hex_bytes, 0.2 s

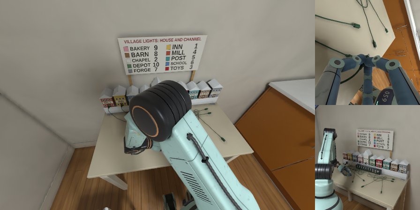R 83 608 290, 82 50 29, 52 -41 -75, 2, tips 0 -12 145, 2 1 141, -11 7 146. Base. Camera 1503, 0 71 70, 100 0 0

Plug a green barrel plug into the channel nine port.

8F679D8B79C69A368CFFF80082F7E07DB7F07DB82B7E97D3800800800
